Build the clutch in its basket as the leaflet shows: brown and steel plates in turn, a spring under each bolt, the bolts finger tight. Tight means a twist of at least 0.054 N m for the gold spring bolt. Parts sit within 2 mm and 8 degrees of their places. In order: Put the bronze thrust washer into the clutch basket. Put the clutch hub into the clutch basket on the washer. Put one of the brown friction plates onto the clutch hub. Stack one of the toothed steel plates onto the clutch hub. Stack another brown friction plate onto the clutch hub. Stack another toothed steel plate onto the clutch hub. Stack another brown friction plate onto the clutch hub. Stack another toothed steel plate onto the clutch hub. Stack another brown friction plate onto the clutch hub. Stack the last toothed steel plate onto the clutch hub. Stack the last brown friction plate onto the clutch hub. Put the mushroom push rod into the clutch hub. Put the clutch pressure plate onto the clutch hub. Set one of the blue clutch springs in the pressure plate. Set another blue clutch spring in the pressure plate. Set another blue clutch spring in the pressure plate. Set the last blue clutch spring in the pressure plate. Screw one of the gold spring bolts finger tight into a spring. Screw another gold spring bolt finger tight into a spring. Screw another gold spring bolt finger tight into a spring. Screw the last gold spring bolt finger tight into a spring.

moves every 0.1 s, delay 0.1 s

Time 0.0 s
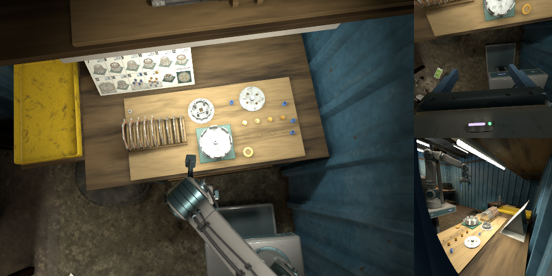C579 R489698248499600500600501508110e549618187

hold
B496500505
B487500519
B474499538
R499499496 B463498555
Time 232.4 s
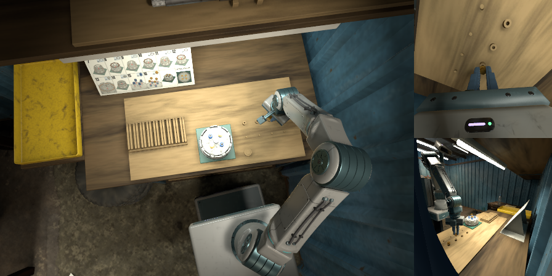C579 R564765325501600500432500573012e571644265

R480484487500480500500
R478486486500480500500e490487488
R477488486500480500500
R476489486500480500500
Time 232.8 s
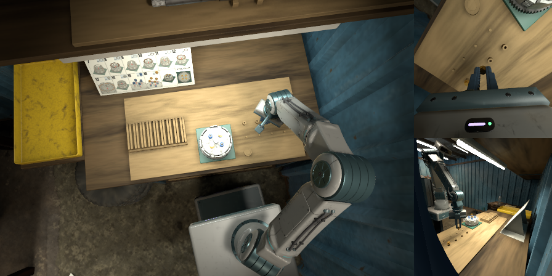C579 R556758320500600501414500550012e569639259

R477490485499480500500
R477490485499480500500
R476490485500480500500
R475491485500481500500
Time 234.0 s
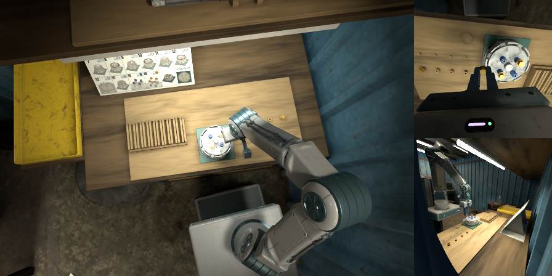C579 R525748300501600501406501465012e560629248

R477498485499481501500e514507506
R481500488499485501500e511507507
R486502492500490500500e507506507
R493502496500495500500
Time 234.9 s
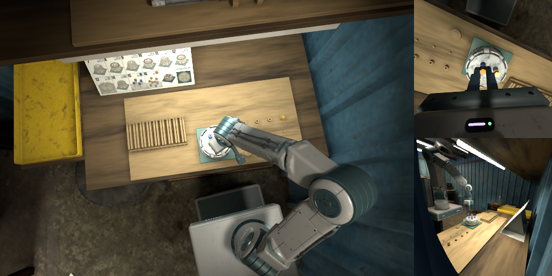C579 R515748294501600500419501441012e565633251

R498510504500500502500
R499509502
R500508500500500499500
R499507500500500498500
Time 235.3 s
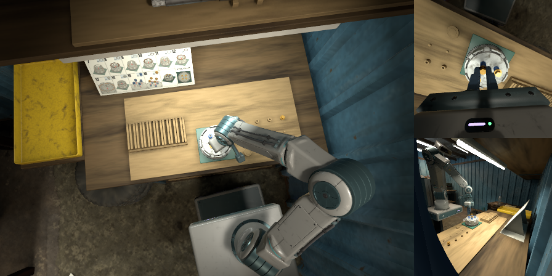C579 R514752296499600500419499441012e565635254

R500504500
hold
hold
R500500500500503500500
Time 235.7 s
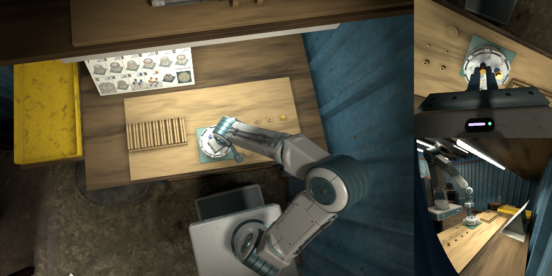C579 R514754296500600500419500441012e564635256

R500501500500520500500
R500501500500538500500
R500501499500547499500
R500501499500549499500
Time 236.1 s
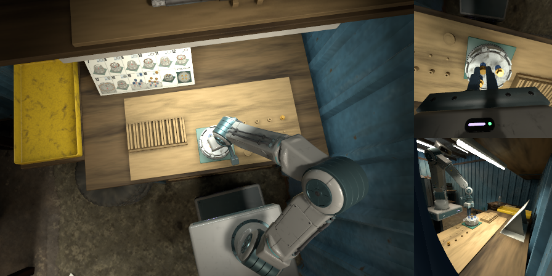C579 R514754296500600500406500465012e561634255

R500501500500549500500
R500501500500549500500
R501501500500549500500
R501501499500548500500
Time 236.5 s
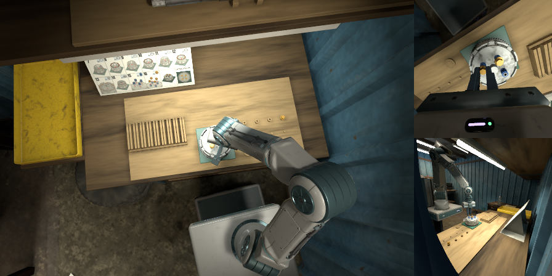C579 R514754296500600500406500535012e553630252

R501501499499548500500
R501501499499549500500
R500501500500549499500
R501501500500549499500
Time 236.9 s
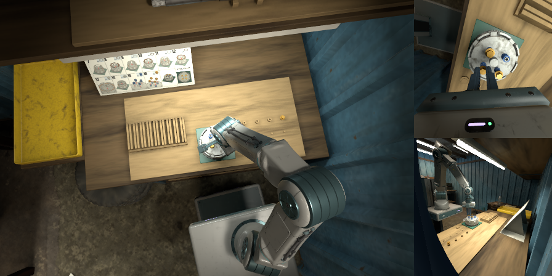C579 R514754296499600500452499588012e547628249

R501501500500548499500
R501501500500548500500
R501501499500549500500
R500501499500549499500
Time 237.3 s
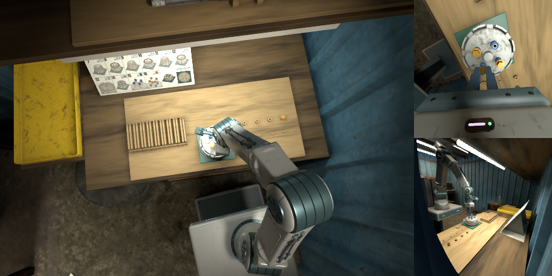C579 R514754296500600501521499598012e541627247

R500501500500549499500
R501501500500549500500
R501501499500548500500
R501501499500548500500
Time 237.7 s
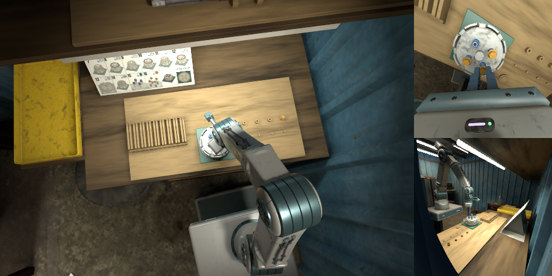C579 R514754296500600501580499560012e536627246

R501501499500549499500
R501500499500549499500
R500501499500548500500
R501501499500548500500
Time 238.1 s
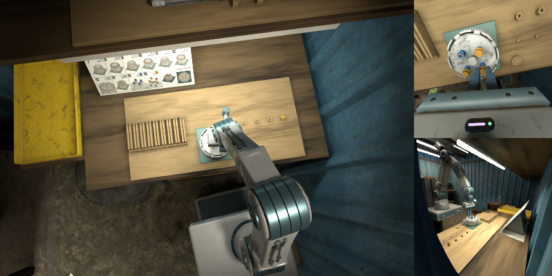C579 R514754296501600501600499493012e531627244

R501501499500549499500
R500501500500549499500
R500501500500548499500
R501501500500548500500
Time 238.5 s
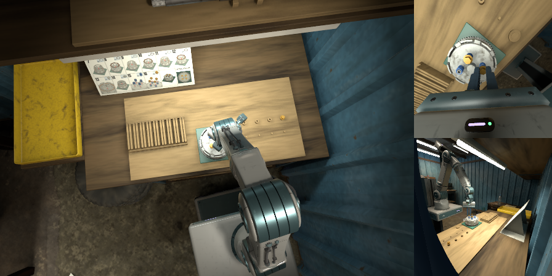C579 R514754296501600500571500429012e527627243

R501500499501549500500
R501501499501549499500
R500501500501549499500
R500501500501548500500
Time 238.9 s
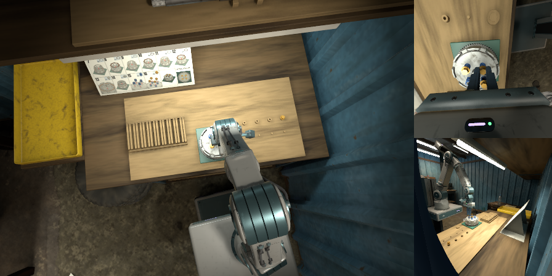C579 R514754296501600500498500400012e521627242

R501501500501548500500
R501501500500549500500
R501501500500549499500
R500501500501548499500
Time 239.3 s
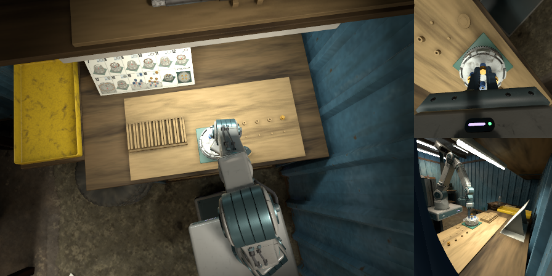C579 R514754296500600499433500426012e516628241

R500501500501542499500
R501501500501525500500
R501501500500509500500
hold
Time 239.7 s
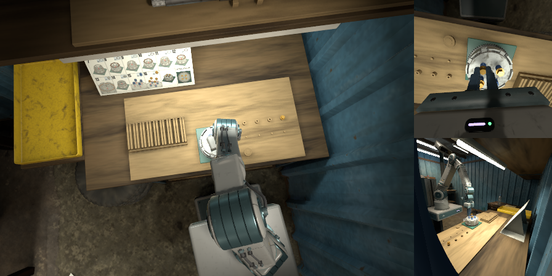C579 R514754296500600500406500466012e513629240

hold
R500500500500500500500
hold
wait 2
R500500500500499500512
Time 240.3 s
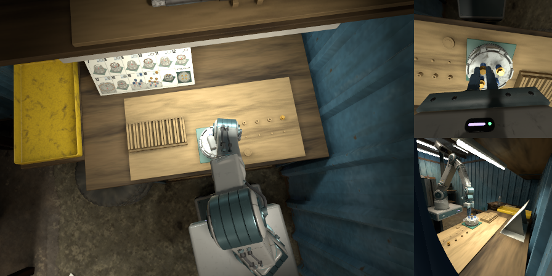C579 R514754296500600499406500467012e513629240

hold
R500500500500500500500
hold
R500500500500496500500
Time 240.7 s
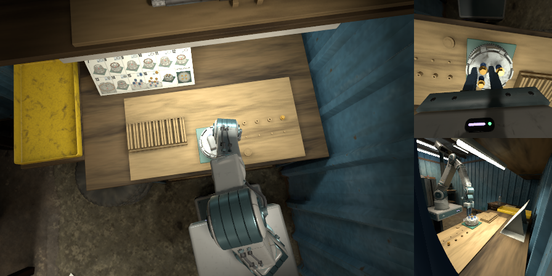C579 R514754296500600499406500466024e513629240

R501500500500476500500
R501500500500455500500
R501500500499445500500
R500500500499443500500
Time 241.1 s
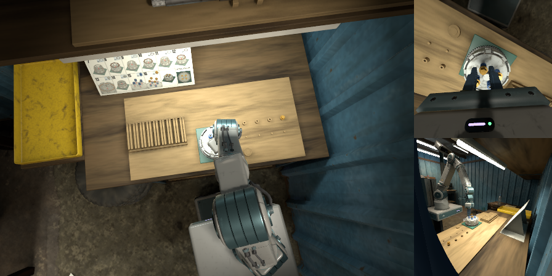C579 R514754296500600500429500430024e515628240

R500499500499442501500
R500499499499443501500
R500500500499443501500
R500500500499443501500
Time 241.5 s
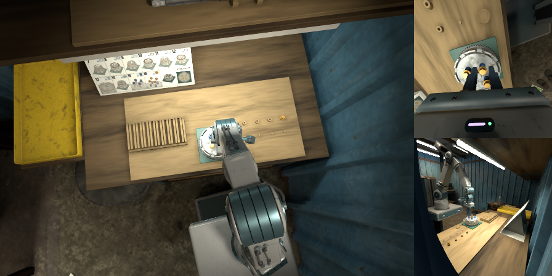C579 R514754296500600500505500400024e521627242

R500500500499443501500
R500500500499443501500
R500500500500443501500
R500500500500443501500
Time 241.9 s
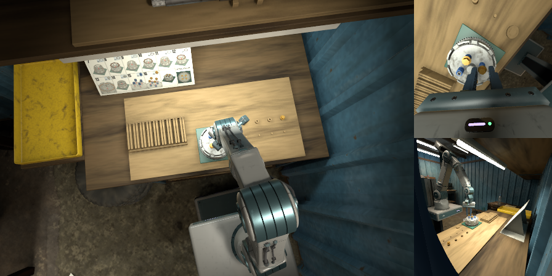C579 R514754296500600499577499437024e527627244

R500500500500442500500
R500500500499442500500
R500500500499443500500
R501500500499443501500
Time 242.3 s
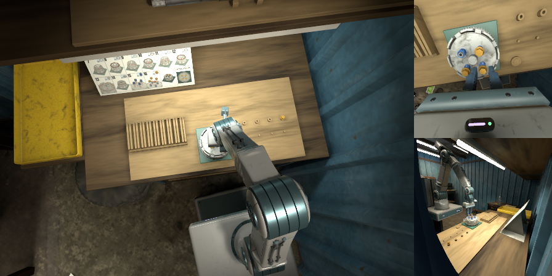C579 R514754296501600499599500516024e531627245

R500500500500443501500
R500500500500443501500
R500500500500443500500
R500500500500443500500
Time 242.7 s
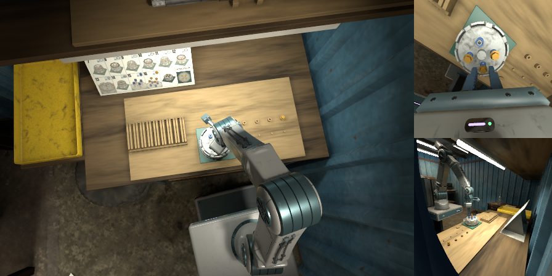C579 R514754296500600500555500584024e537627246

R500500500499443501500
R500500500499443501500
R500500500500443501500
R500500499500443501500
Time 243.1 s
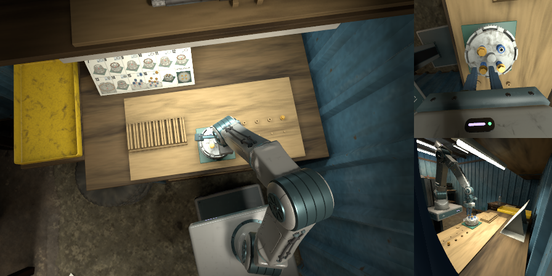C579 R514754296500600499475501597024e542628248

R501500499500443500500
R501500501500443500500
R500500501500443501500
R500500500500443501500
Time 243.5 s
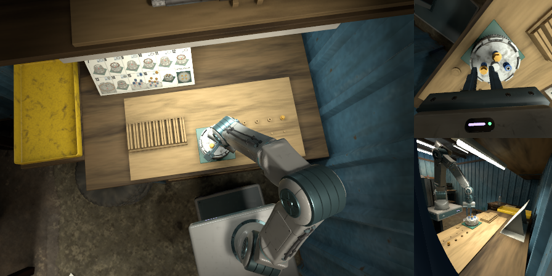C579 R514754296501600500411501546024e548629250

R500500499500442501500
R500500500500446501500
R500500500500466500500
hold
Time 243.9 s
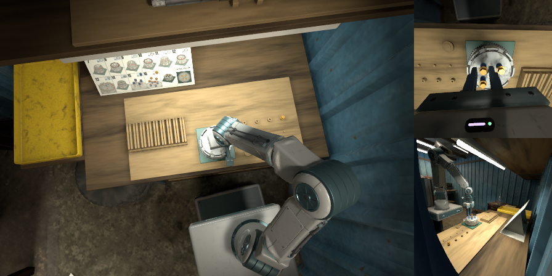C579 R514754295500600499405500469024e557632253

hold
hold
R500500500500500501485
hold
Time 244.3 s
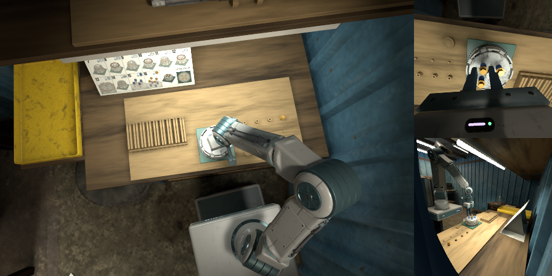C579 R514754295501600500406501466024e557632254

R500500500500500500500
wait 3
R500501500
hold
R500502500
hold
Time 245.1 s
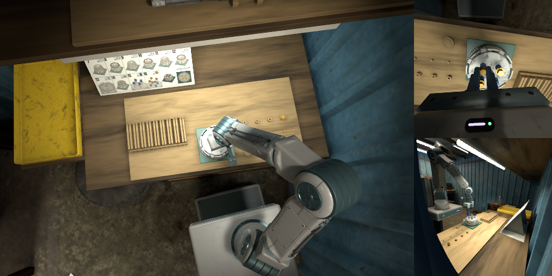C579 R514754295500600500406500465012e558632254

R500501500500503500500
R500501500500519500500
R500501500500537500500
R501501500500546499500
R501501500499548499500
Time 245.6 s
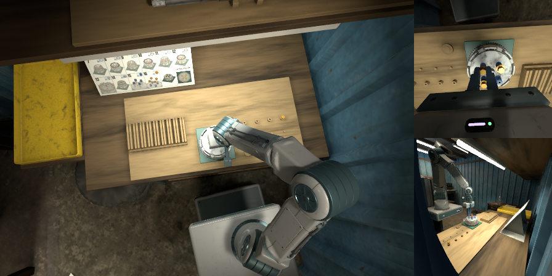C579 R514754295500600500400500491012e555631253

R501501500500548499500
R501501500500548499500
R501501500500548499500
R501501500500548500500
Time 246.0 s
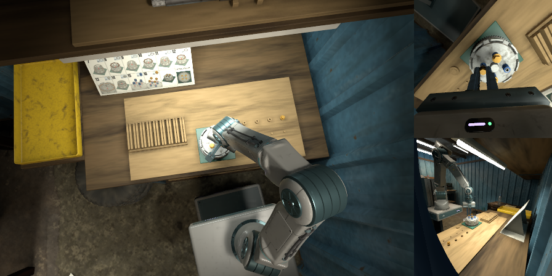C579 R514754296500600500423500564012e547629250

R502501500500548500500
R501501500500548499500
R501501499499548499500
R501501499500548499500
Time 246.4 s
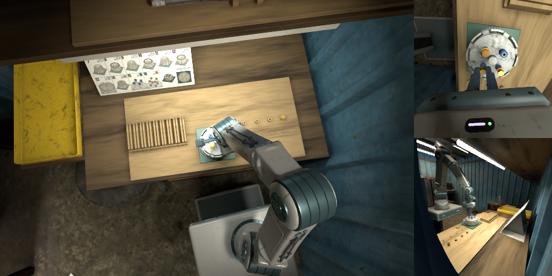C579 R514754296499600500474500597012e543628248

R501501499500548499500
R501501499500548499500
R501501499500548499500
R501501499500548499500
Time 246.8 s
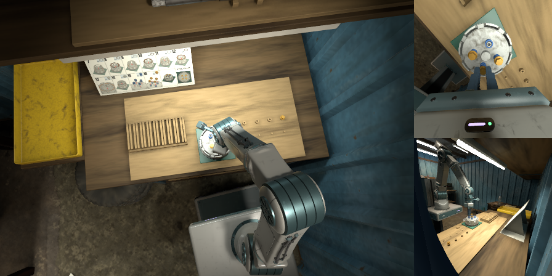C579 R514754296500600501550499586012e536627246

R500501499500547500500
R500501499500547500500
R501501499500548499500
R501501499500548499500
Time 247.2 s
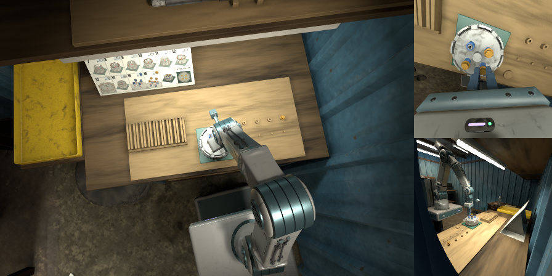C579 R514754296500600501591499542012e533627245

R500501499500548500500
R500501499500548500500
R500501499500547499500
R500501499500547499500
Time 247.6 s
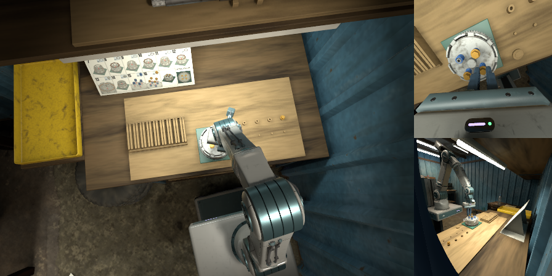C579 R514754296501600501596500474012e528627244

R500501499500548500500
R500501499500548500500
R500501499500547499500
R500501499500547499500
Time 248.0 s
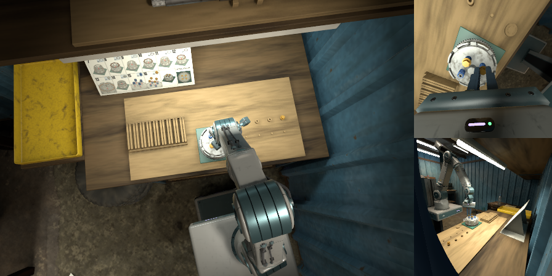C579 R514754296501600500557499418012e524627243

R500501500501548499500
R500501500501548499500
R500501500501547499500
R500501500501547500500
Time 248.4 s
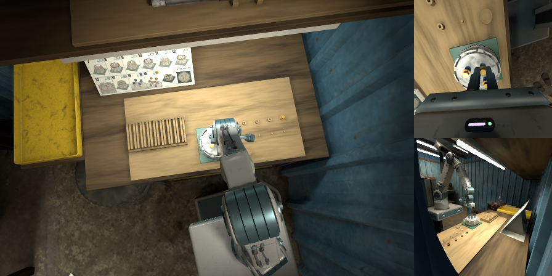C579 R514754296501600499491499400012e519628242

R500501500501548500500
R500500500501548500500
R500501500501547499500
R500501501501544499500
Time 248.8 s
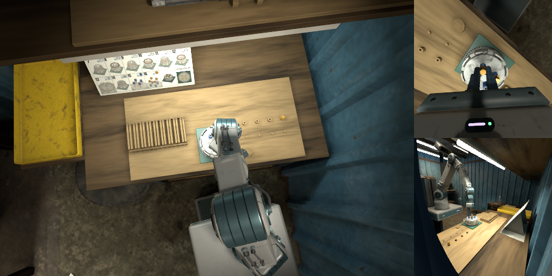C579 R514754296500600499429499429012e514629240

R500501501500528500500
R500501501500511500500
hold
hold
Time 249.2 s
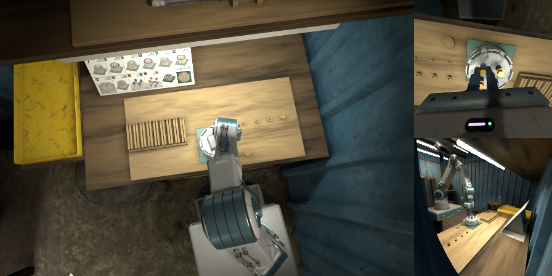C579 R514754296500600498406499465012e510630240

R500501501500499500512
hold
hold
hold
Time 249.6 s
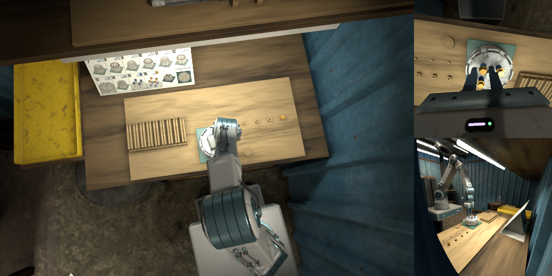C579 R514754296500600498406499465024e510630240

R501499499500496500500
R500499500500476500500
R500499500500455501500
R500499500499445501500
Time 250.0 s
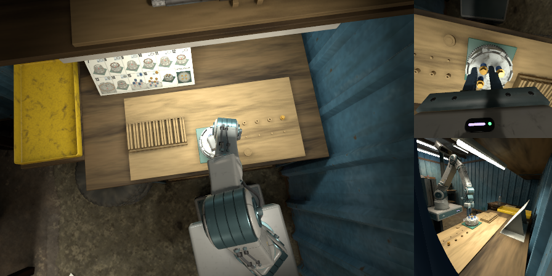C579 R514754296500600499412500453024e511629240

R501499500499443501500
R500500500499443501500
R500500500499443501500
R500500500499443502500
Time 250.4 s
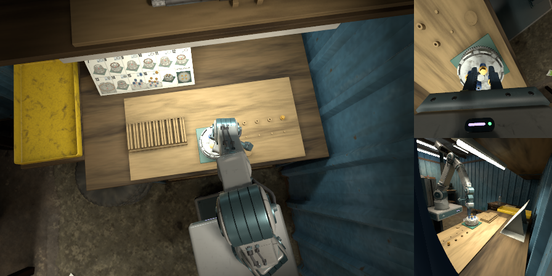C579 R514754296501600499475499403024e518628241

R500500500499443502500
R500500500499443501500
R500500500500443501500
R500500500500443501500
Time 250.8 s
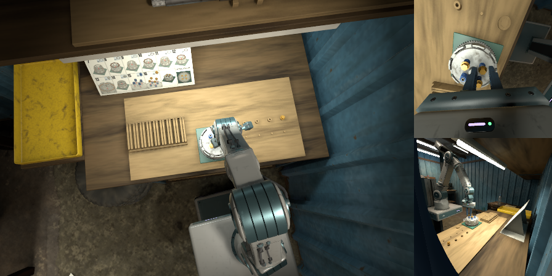C579 R514754296500600498555499416024e524627243

R501500500499443501500
R500500500499442501500
R500500500499442501500
R500500500500443501500
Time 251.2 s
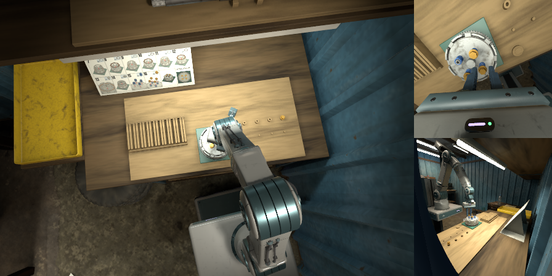C579 R514754296500600499599499485024e529627245

R500500500500443502500
R500500500499443501500
R500500500499443501500
R500500500500443501500
